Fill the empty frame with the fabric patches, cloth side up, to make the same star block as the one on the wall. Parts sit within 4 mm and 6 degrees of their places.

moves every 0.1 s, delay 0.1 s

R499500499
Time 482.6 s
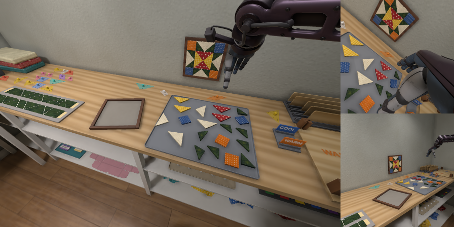C543 R543548345500600500535500594080t513490603i518589604m503590605r489590602l476588586e574503267 E521543

hold
Ri501500500r500491501l500498501
R498499500m501500500r500464495l502480506
Ri502500500m502500500r502446473l505455497
Rr502455456l506448474
Rl504465460
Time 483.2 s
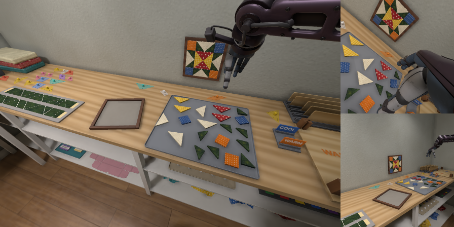C543 R543548345500600500535500594080t513490603i519589604m504590605r489556597l478568591e574503267 E521543

hold
Rl500499486
Rr500500498l501500498
Rr500500498l500500498 E490502
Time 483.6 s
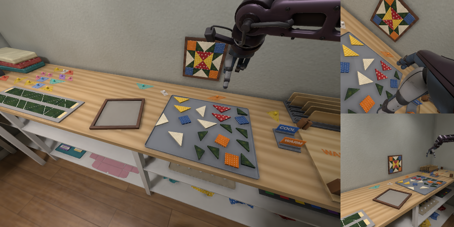C542 R543548345500600500535500594080t513489603i520589604m505590605r491533559l482532552e574503267 E521543

E465508
Rr500500498 E431517
E402524
E387527
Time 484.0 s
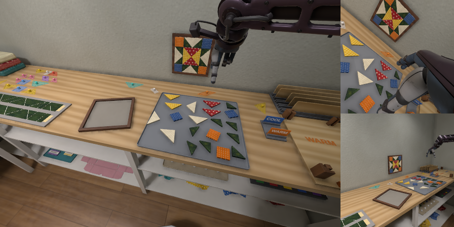C544 R528547349500600500523500597080t513489603i520589604m505590605r491533557l482532551e569503276 E514544

Rr500500499 E393526
E416520
hold
Rr500501499
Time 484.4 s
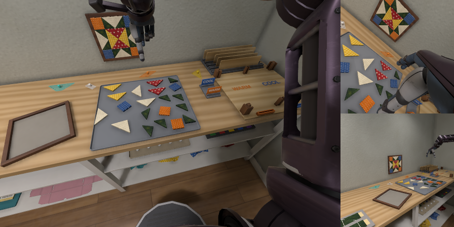C551 R472545351500600500478500597080t513489603i520589604m505590605r491533556l482532550e541500303 E487551

hold
hold
hold
hold
hold
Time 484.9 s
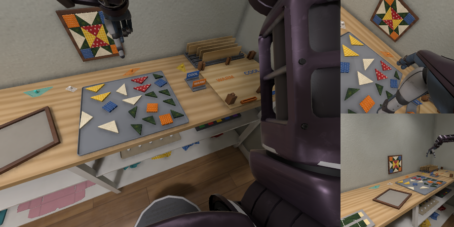C552 R462545349500600500470500595080t513489603i520589604m505590605r491534555l482532550e535500307 E483552

hold
R498501497499501502500
R495503495496502505500
R491506491492504510500e502502502
R486508487488506514500e503502502
R482510482484509519500e504504503
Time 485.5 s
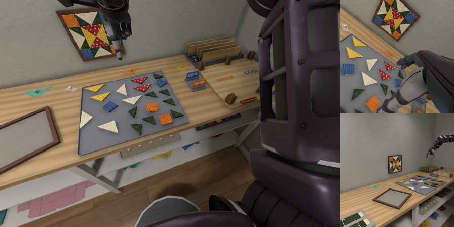C552 R460546347493600494473504596080t513489603i520589604m505590605r491534555l482532550e536501307 E483552

R478510478479513523500e506506505
R476508476473516526500e507508506
R475504474467520529500e509509506
R475499475462524531500e510510506
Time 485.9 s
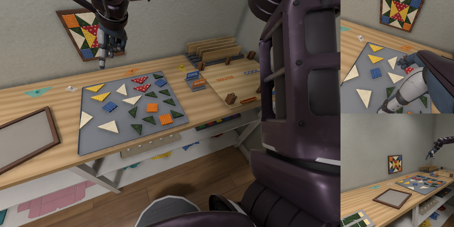C552 R451550339461587471485525596080t513489603i520589604m505590605r491534555l482532550e538503309 E483552

R475494477456529532500e511511507
R477489481450532531500e512512508
R481485488444535531500e513514508
R486483498438538530500e514515508
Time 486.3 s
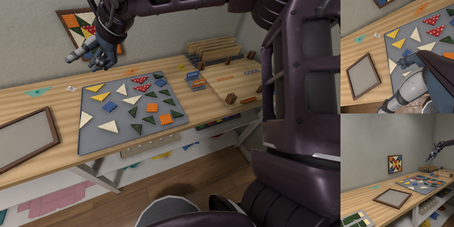C552 R440546329417537457497573569080t513489603i520589604m505590605r491534555l482532550e542507312 E483552

R493485508433540528500e514515507
R500490517429540526500
R507497525426542526500
R514506530425542525500
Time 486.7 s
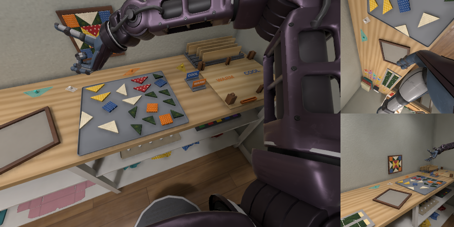C552 R436538334403478508477597488080t513489603i520589604m505590605r491534555l482532550e547513315 E483552

R521518532424542524500
R527528531425542524500e515516504
R533537528428543523500e514515503
R536543521432544523500e514514502
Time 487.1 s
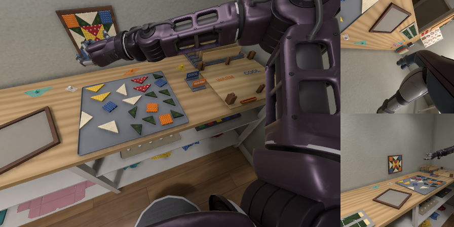C552 R445545349437499578427534441080t513489603i520589604m505590605r491534555l482532550e553519316 E483552

R539548514436544522500e513514502
R541550506441544520500e513513501
R541549499447544518500e512512500
R540547493453544515500e510511500
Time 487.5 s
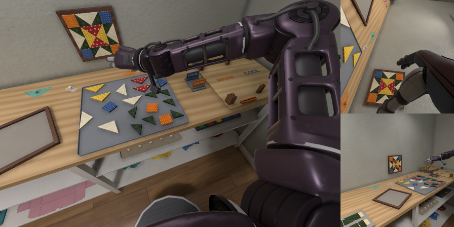C552 R463567356479563575404471497080t513489603i520589604m505590605r491534555l482532550e558525317 E483552

R538543488460542512500e509509500
R536538485466539509500e509507499
R533533483471535506500e508508499
R529527483476531504500e507507499
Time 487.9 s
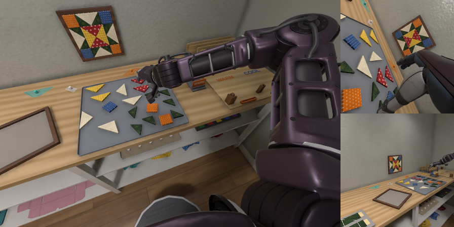C552 R480586351497594533430474567080t513489603i520589604m505590605r491534555l482532550e562530317 E483552

R524521484481526502500e506504499
R519516486486521501500
R513511489490515500500
R508506493494509500500
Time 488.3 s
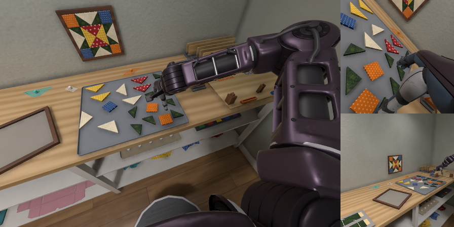C552 R490595344500600505462495592080t513489603i520589604m505590605r491534555l482532550e565532317 E483552

R503502496
hold
hold
hold
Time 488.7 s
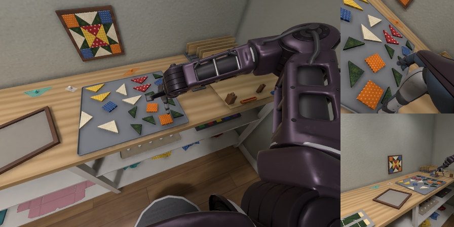C552 R493597342500600500469500595080t513489603i520589604m505590605r491534555l482532550e566533317 E483552

hold
hold
R498499499
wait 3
R500503499t500509501i500492501m500491500
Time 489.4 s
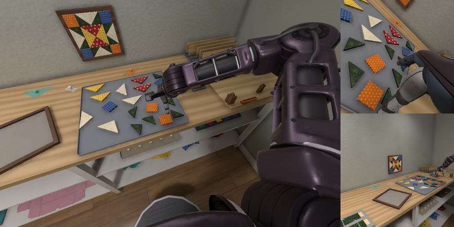C552 R492597342500600500469500595080t513489603i520589604m505590605r491534555l482532550e565533317 E483552

R500508498t500512501m500488500
R500515498t500508501m500488500
R500522498500501499500t500505500i500495500m500495500
R501527498t500501500i500498500m501500500
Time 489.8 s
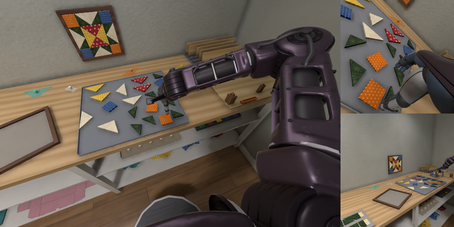C552 R493601342500600500469500595067t513500605i520581605m505578605r491534555l482532550e565535317 E483552

R501529498t500506500i500498500m500499500r500500499l501501499e497515504
R501527498t500502500i500498500r500499500l501500500e498516503
R501525498t500505500m500497500r500500499l500500499e496513503
R500518498t500499500i500498500m500499500r500500501l500499500e498511502
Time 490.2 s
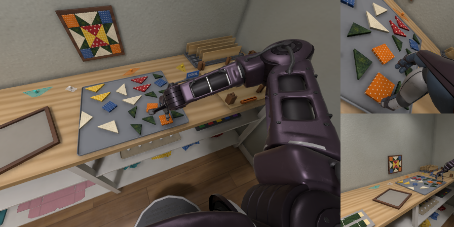C552 R493613341501600500470500595061t513503605i520578605m505577605r491534555l482533550e563541319 E483552

R500512498l500501500e499508501
R500506498l501500500
hold
hold
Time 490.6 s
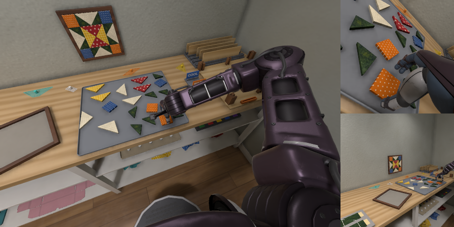C552 R494617341500600500470500595061t513503605i520577605m505576605r492534556l482533550e562545320 E483552

R499505500501500501500
R499510500
R499511499
R499509499
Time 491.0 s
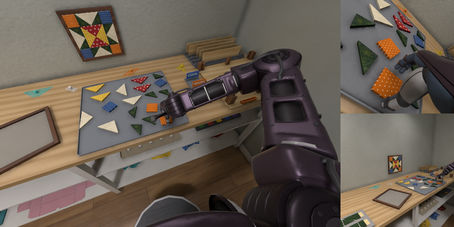C552 R493620341499600500470499595061t513503605i520577605m505576605r492534556l483533550e563546320 E483552

R499506499
R500503499t500505500i500495500m500495500
R500501499
R499501499i500495500m500495500
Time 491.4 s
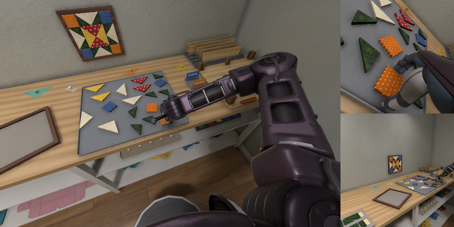C552 R493622341500600501470499595057t513504605i520574605m505574605r492534556l483533550e562548320 E483552

Rt500504500i500496500m500496500
Rt500504500i500498500m500498500r500500499
Rr500500497l500500498
R500498499t500505500i500498500m500498500
R500489499l500500498
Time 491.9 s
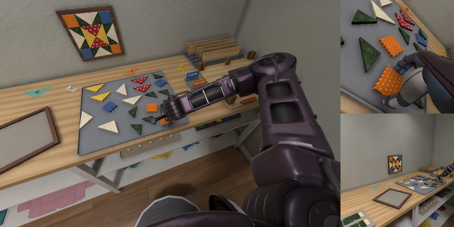C552 R493623341499600501470499595051t513507605i520571605m505571605r492534554l482533549e562549320 E483552

R500481499r500500498l500501498
R499483499m500497499
hold
hold
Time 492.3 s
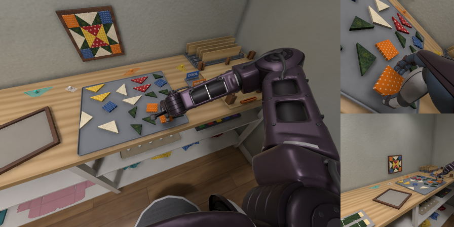C552 R493617341500600501470499595051t513507605i520571605m505571605r492534552l482534547e563546320 E483552

hold
R493490498500499500500e496491501
R484480496500498500500e487483503
R471478494500497500500e477485506
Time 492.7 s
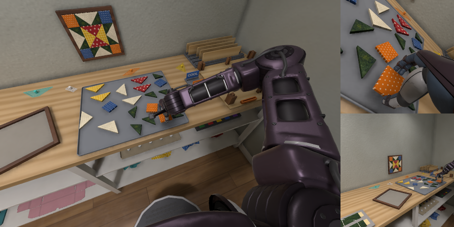C552 R492615341499600501469499595051t513507605i520571605m505571605r492534552l482534547e562544320 E483552

R460483492500496500500e467490508
R450488490500495500500e457494509
R444492488500494500500e451498508
R442496487500493500500e448500505
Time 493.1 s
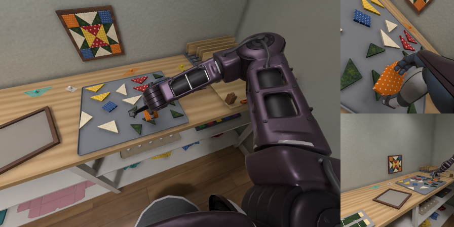C552 R475608338499600500463499593051t513507605i520571605m505571605r492534552l482534547e550539323 E483552

R442499487500493500500e446501501
R442499488501494500500
R441499488501494500500
R441500487500494500500
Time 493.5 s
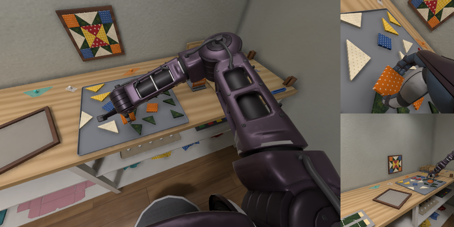C552 R452608333500600501455500589051t513507605i520571605m505571605r492534552l482534547e528540324 E483552

R441500487500493501500e451507488
R441500487500493501500
R442501488501494501500e456520483
R448503489501494501500e460529483
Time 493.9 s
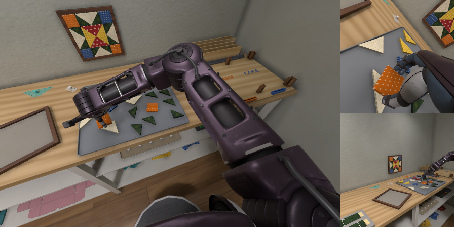C552 R427608328500600500447500585051t513507605i520571605m505571605r492534552l482534547e507543319 E483552

R456504491500495500500
R467505493500496500500e476527484
R478504495e486524488
R490504498501499501500t501505500m500498500r500501499e494515494
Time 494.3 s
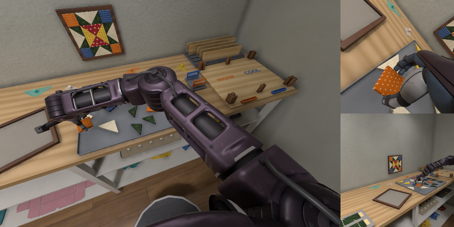C552 R411609325500600499442501581051t513507605i520571605m505571605r492534552l482534547e493552311 E483552

Re499504498
hold
hold
hold
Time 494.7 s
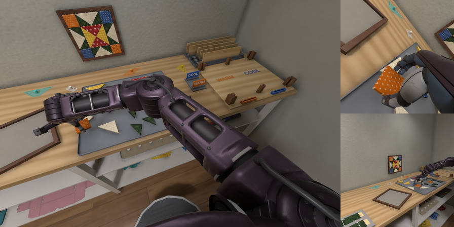C552 R409610324499600500441499581051t513507605i520571605m505571605r492535551l482534546e491557310 E483552

hold
hold
R501500499
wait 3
B501502500
B503509501
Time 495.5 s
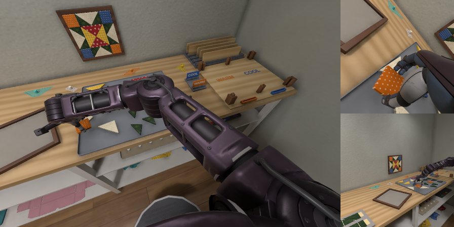C552 R409611325499600500441499581051t513507605i520571605m505571605r492535551l482534546e491557310 E483552

B506519502
B509529503
B513537503
B515545504
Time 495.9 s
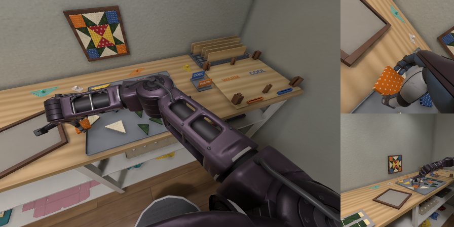C552 R409610324499600500441499581051t513507605i520571605m505571605r492535551l482534546e493557310 E483552

B517551505
B519557506
B520561506
B520563506
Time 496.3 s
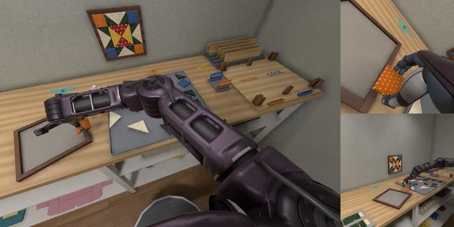C552 R409610324499600500441499581051t513507605i520571605m505571605r492535551l482534546e495557310 E483552

B521563506
B520562505
B519559505
B519557505
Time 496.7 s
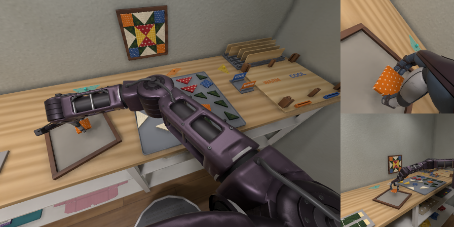C552 R409611324499600500441499581051t513507605i520571605m505571605r492535551l482534546e495557310 E483552

B517551505
B515545505
R502499499 B512536504
B509528502
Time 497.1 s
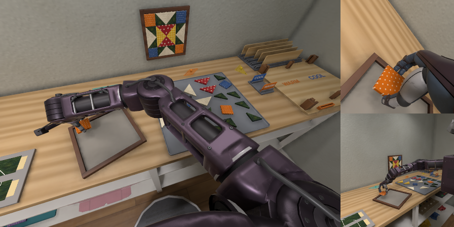C552 R410611324500600500441500581051t513507605i520571605m505571605r492535551l482534546e495557310 E483552

B506519501
B503509501
hold
hold
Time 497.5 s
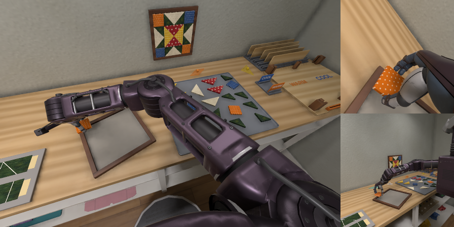C552 R410611325500600500441499581051t513507605i520571605m505571605r492535551l482534546e493557310 E483552

hold
hold
R499506502e500508499
R500511504t499505500e500516498
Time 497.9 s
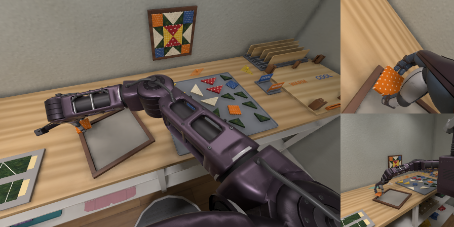C552 R410611325499600500441499581051t513507605i520571605m505571605r492535551l482534546e492557310 E483552

R501514504500501499500
R501513503
R501509500500500500500
hold
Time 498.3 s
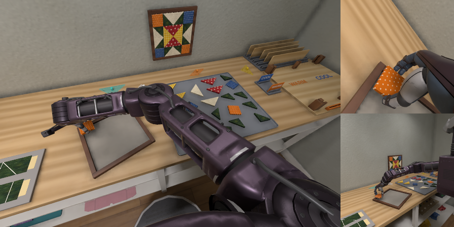C552 R410616326500600500442500581051t512507605i520571605m505571605r492535551l482534546e491563309 E483552

hold
hold
R501502499
R503504499500501500500
R503505499
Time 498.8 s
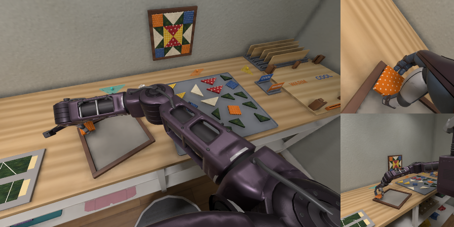C552 R410617326500600500442500581051t512507605i520571605m505571605r492535551l482534546e492563309 E483552

R502506499e500509499
R501506499e500512498
R500506499t501505500e501511498
R499504499
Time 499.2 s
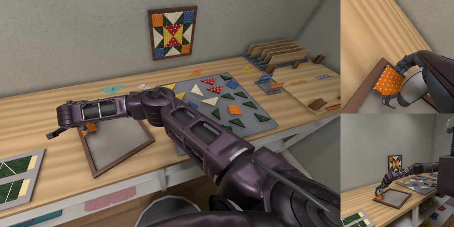C552 R411619326500600500442500582051t512507605i520571605m505571605r492535551l482534546e492566309 E483552

R498501499t501503500m500498500
Rt500501500i500499500m500499500
Rt499499500i500501500m500501500
R500499499t499497500i500503500m500503500
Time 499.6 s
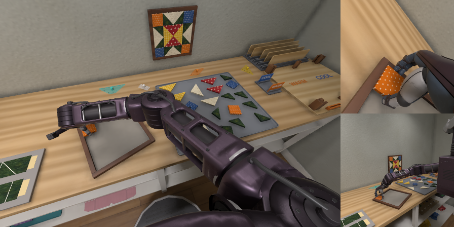C552 R410620326500600500442500582051t513507605i520571605m505571605r492535551l482534546e492567308 E483552

Ri500503500
Rt500498500m500503500
Rr500500502l500500501
Ri500501500l500499502
hold
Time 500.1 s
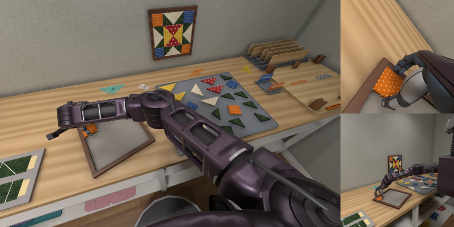C552 R410620326500600500442500582057t512504605i520574605m506575605r492535552l482534547e492567308 E483552

Rr500500502l500499502
R500496500t500498500i500502500m500502500
R500490500r500500502l500500501
R504483500501501500500
R510477502501503500500l501500501
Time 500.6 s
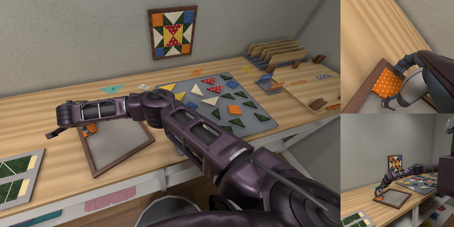C552 R410618326500600500442500582060t512503605i520576605m506576605r492534554l482533549e492567308 E483552

R520476505500507500500r500499501
R531479509500510500500e524479518
R542484512500513500500e532476521
R550490514500516500500e534473520
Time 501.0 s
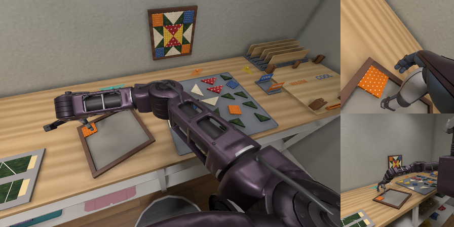C552 R418610329500600501449499586061t512502605i520576605m506577605r492534556l482532550e498561314 E483552

R555495515499518499500e538471518
R557497516499518499500
R556499516500518499500
R556500516500518500500e531457506
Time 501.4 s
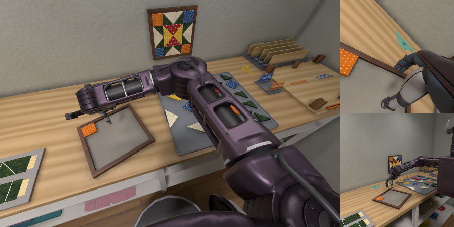C552 R439606335500600500471499596062t512502605i520576605m506577605r492534556l482532550e513551321 E483552

R556500516500518499500e525446501
R556499516499518499500e525454498
R556500515499518499500e526467497
R557499516500518500500e530478498
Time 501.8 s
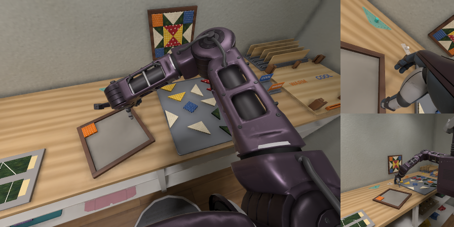C552 R461607342500600501495499600062t512502605i520576605m506577605r492534556l482532550e525535323 E483552

R556499516500518499500e534488499
R555500516500518499500e533491498
R554500515500518499500e530489496
R555499515500518500500e532492495
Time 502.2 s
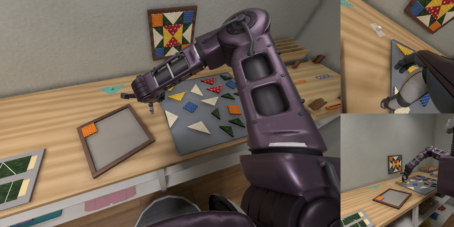C552 R484607349500600500520500598062t512502605i520576605m506577605r492534556l482532550e538528322 E483552

R555501515500518500500e534498495
R556505516500518499500e534504495
R552510515500517499500e529509496
R546514513500515499500
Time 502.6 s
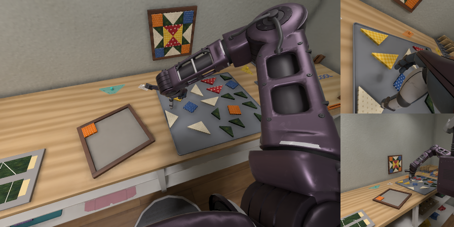C552 R507608355500600500544500590062t512502605i520576605m506577605r492534556l482532550e552527320 E483552

R537517510500512499500
R526520507500508499500
R515518503500505500500
R506509501
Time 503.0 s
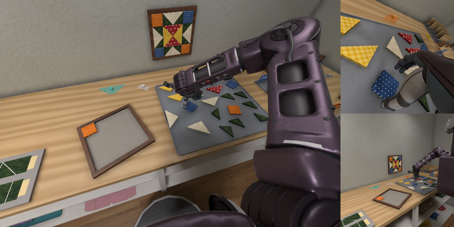C552 R523615360500600499559500581062t512502605i520576605m506577605r492534556l482532550e560532319 E483552

R501501500501501500500
R499499499
hold
hold
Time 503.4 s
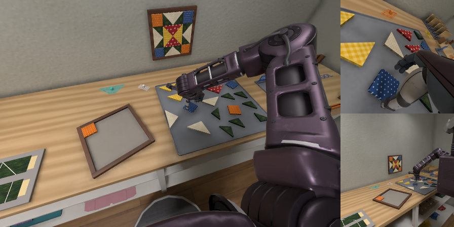C552 R525617361500600500561500579062t512502605i520576605m506577605r492534556l482532550e560534319 E483552

R498504499
R497509499500499500500
R497510499
R498509499
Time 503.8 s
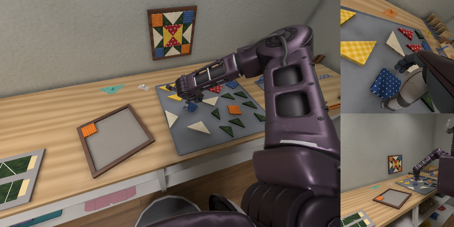C552 R524619361500600500561500580062t512502605i520576605m506577605r492534556l482532550e560535320 E483552

R499506499
Rt501504500i500495500m500495500
R500501499
Rm500495500
